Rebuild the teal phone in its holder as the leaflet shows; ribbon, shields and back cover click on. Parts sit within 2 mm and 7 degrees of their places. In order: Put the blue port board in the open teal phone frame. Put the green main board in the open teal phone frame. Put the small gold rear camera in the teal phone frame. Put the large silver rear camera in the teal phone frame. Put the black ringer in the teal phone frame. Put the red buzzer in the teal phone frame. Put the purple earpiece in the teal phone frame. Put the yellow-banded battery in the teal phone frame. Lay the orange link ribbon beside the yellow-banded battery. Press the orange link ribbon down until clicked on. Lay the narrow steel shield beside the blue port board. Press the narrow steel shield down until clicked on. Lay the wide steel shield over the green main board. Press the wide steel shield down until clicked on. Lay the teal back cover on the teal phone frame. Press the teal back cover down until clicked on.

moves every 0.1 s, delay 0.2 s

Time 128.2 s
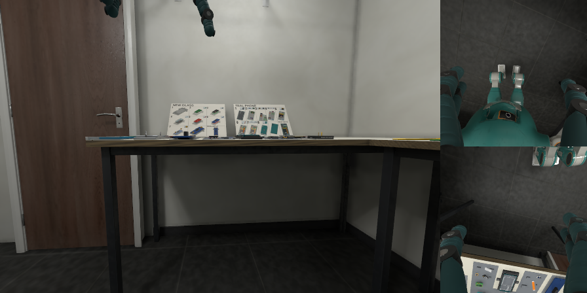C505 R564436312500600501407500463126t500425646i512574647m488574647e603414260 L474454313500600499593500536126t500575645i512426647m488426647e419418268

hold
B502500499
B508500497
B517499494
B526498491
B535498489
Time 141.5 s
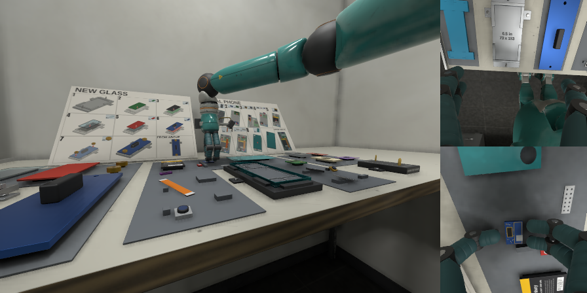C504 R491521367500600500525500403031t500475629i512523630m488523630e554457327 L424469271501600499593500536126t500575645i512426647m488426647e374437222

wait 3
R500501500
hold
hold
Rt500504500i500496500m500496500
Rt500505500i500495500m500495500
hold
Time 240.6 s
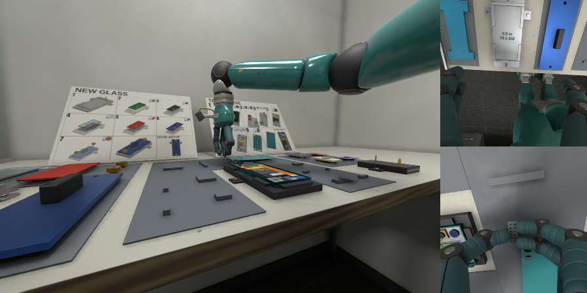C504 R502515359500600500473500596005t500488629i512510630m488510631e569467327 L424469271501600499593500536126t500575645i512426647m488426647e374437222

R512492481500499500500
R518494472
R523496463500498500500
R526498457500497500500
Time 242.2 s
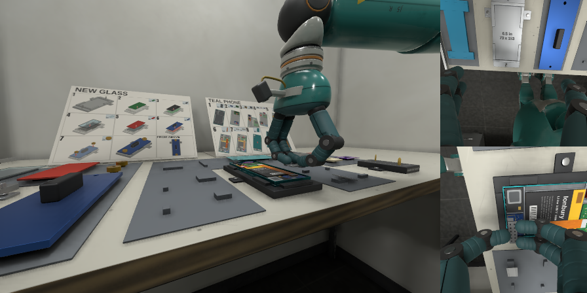C504 R531513311500600501464499593005t500488629i512510630m488510631e606457308 L424469271501600499593500536126t500575645i512426647m488426647e374437222

R502504501
R504508501500501500500
R504509501
R502507500500501500500
R500504500
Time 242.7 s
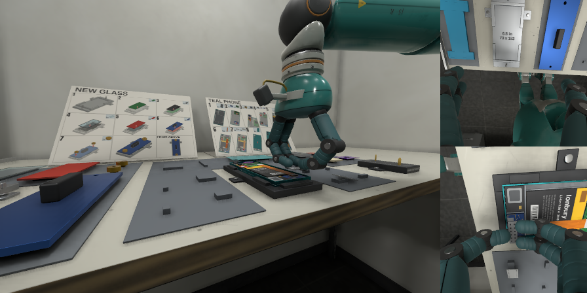C504 R532514311500600500465500594005t500488629i512510630m488510631e607458308 L424469271501600499593500536126t500575645i512426647m488426647e374437222

hold
hold
R500500500
Rt500504498i500497499m500496499
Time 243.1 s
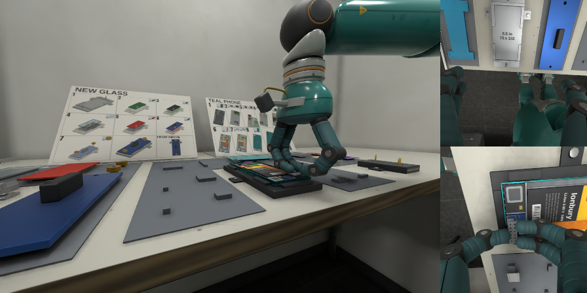C504 R533516311500600500466500594005t500488629i512510630m488510631e607458307 L424469271501600499593500536126t500575645i512426647m488426647e374437222

Rt500507496i500495497m500495497
R500500499t500508496i500494497m500494497
R500501499
R500502500t500506497i500495498m500495498
Rt500502498i500498499m500498499
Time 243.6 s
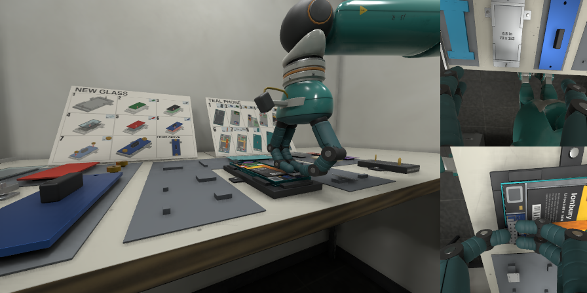C504 R533516311500600500466500594005t500488630i512510631m488510631e607458307 L424469271501600499593500536126t500575645i512426647m488426647e374437222

Rt500499500i500501500m500501500
Rt500497500i500502500m500502500
Rt500496500i500504500m500504500
Rt500497500m500504500
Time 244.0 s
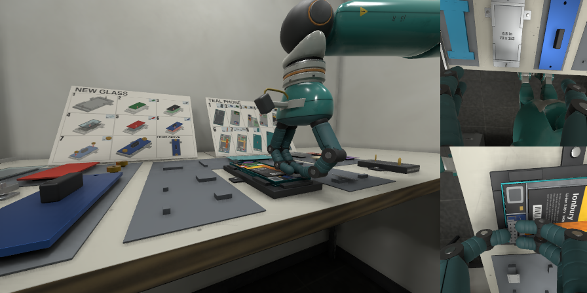C504 R533517311500600500466500594005t500488630i512510631m488510631e607459307 L424469271501600499593500536126t500575645i512426647m488426647e374437222

hold
hold
hold
hold
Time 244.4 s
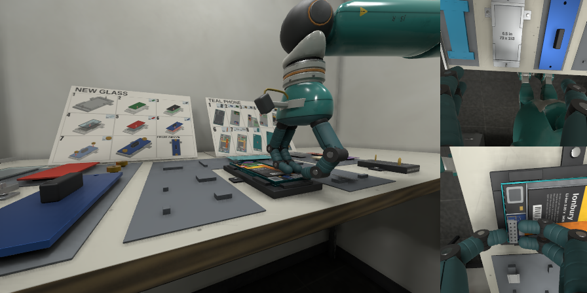C504 R533517311500600500466500594012t500484630i512514631m488514631e607459307 L424469271501600499593500536126t500575645i512426647m488426647e374437222

R502500500
R503500501t500505500i500496500m500495500
Rt500503499i500498499m500498499
Rt500504500i500497500m500497500
Rt500501499i500499499m500499499
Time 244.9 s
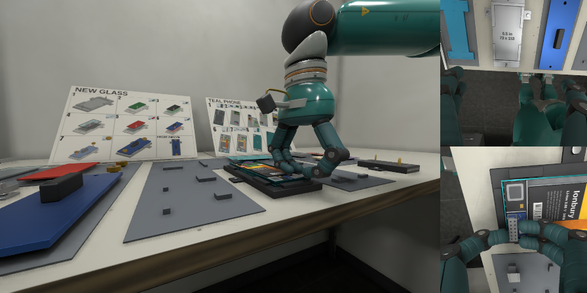C504 R533517311500600500466500594009t500486630i512513631m488513631e608458307 L424469271501600499593500536126t500575645i512426647m488426647e374437222

Rt500503499i500498499m500498499
Rt500499500i500499500m500499500
Rt500501499i500498499m500498499
Rt500499500i500500501m500500501
Rt500502499i500499499m500499499
R500498500t500502499i500499499m500499499
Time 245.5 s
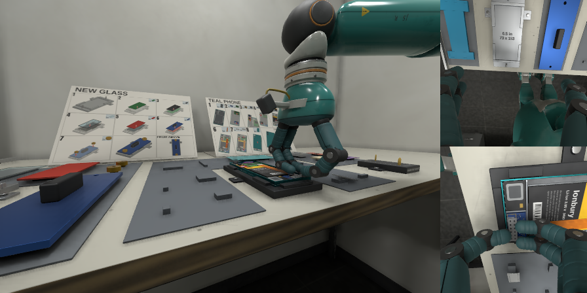C504 R533517311500600500466500594004t500489629i512510630m488510630e608458307 L424469271501600499593500536126t500575645i512426647m488426647e374437222

R500497500t500503499i500498499m500498499
R499498500
R497500499t500498501i500502501m500501501
R498502499t500498502i500501502
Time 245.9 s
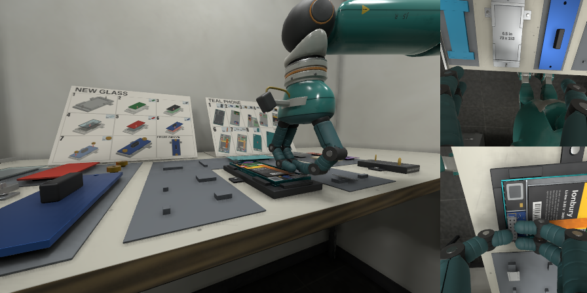C504 R533516311500600500466500594001t500491628i512509629m488509629e608458307 L424469271501600499593500536126t500575645i512426647m488426647e374437222

R499503500m500501501
Ri500500501
hold
hold
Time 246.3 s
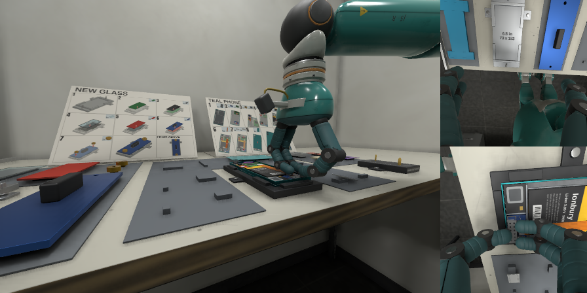C504 R533517311500600500466500594003t500489629i512510631m488510630e607459307 L424469271501600499593500536126t500575645i512426647m488426647e374437222

Rt500495500i500505499m500505500
hold
Rt500496500i500504500
hold
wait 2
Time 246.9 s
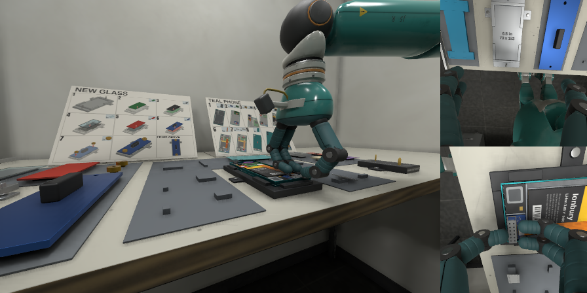C504 R533517311500600500466500594012t500485629i512514630m488514630e607459307 L424469271501600499593500536126t500575645i512426647m488426647e374437222

R502500500
R503500501t500505500i500496500m500496500
Ri500495500
Rm500495500
Rt500501499i500499499m500499499
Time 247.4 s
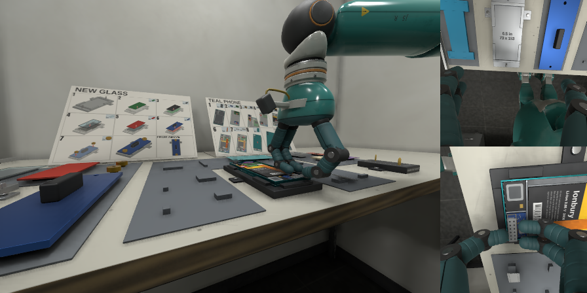C504 R533517311500600500466500594009t500487629i512513631m488513630e608458307 L424469271501600499593500536126t500575645i512426647m488426647e374437222

Rt500503498i500498499m500498499
R500498500i500498499
R500497500t500498501i500501501m500501501
R499498499t500500501i500499500m500499500
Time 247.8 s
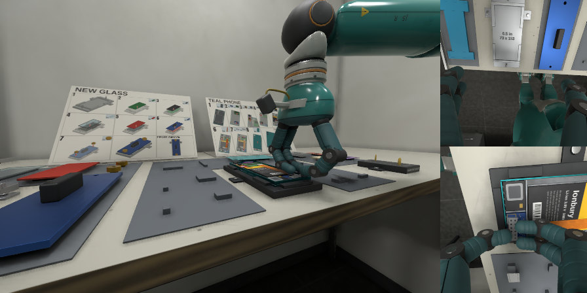C504 R533517311500600500466500594002t500490628i512510630m488510630e608458307 L424469271501600499593500536126t500575645i512426647m488426647e374437222

R497500499t500498502i500501501m500500501
R498501499t500500501
R499502500
R500502500
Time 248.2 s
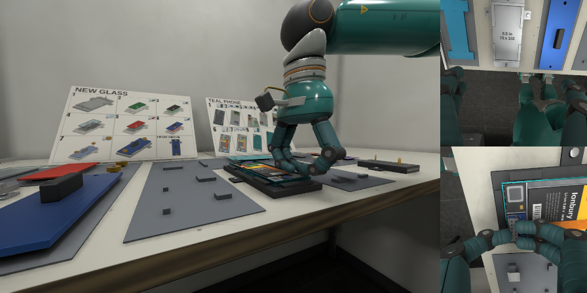C504 R533516311500600500466500594003t500490629i512509630m488510630e607458307 L424469271501600499593500536126t500575645i512426647m488426647e374437222

hold
hold
Rt500496500i500504500m500504500
Rt500495500i500505500m500505500
hold
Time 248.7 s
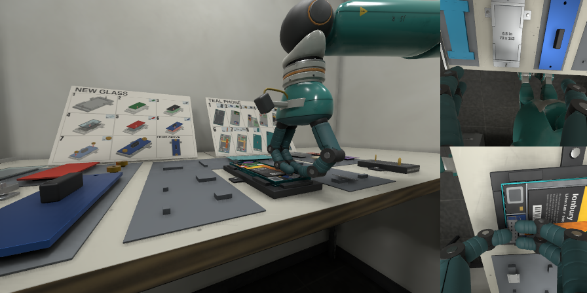C504 R533517311500600500466500594003t500490630i512510631m488510630e607459307 L424469271501600499593500536126t500575645i512426647m488426647e374437222

Rm500502500
hold
hold
hold
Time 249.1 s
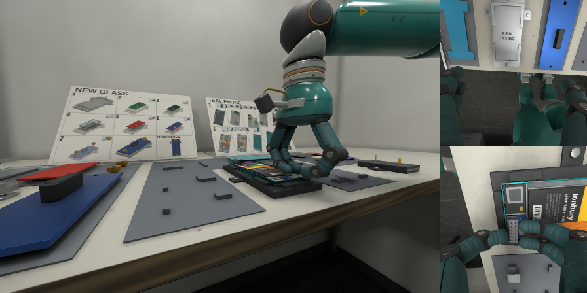C504 R533517311500600500466500594012t500485630i512514631m488514631e607459307 L424469271501600499593500536126t500575645i512426647m488426647e374437222

R500501500
R500502500t500505500i500496500m500496500
Rt500503499i500499499m500499499
Rt500504498i500498499m500498499
Rt500503498i500498499m500498499
hold
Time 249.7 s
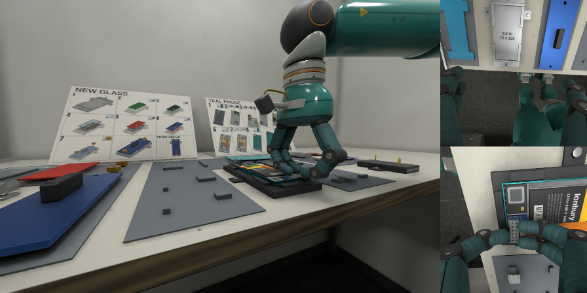C504 R533517311500600500466500594008t500487629i512512630m488512630e607459308 L424469271501600499593500536126t500575645i512426647m488426647e374437222

Rt500501502i500498501m500498501
Rt500499501i500500501m500500501
Rt500501500i500498500m500499500
R500500500t500502499i500498499m500498499
